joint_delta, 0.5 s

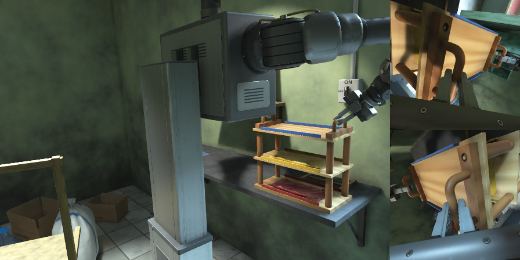R joints 97 35 -121 90 -18 34 -23, 568 -106 1159, -7 76 -64, 5 -64 -77, 13. L joints 100 53 -123 101 -21 30 -26, 539 225 1161, 7 -76 -64, 6 -64 76, 13. Torso joints 941. Base. Camera -483 -719 1368, 52 83 -19, 84 -54 -6

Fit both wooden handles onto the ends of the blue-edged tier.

R495499499497502499497487 L492497500495504499497487 B500500500
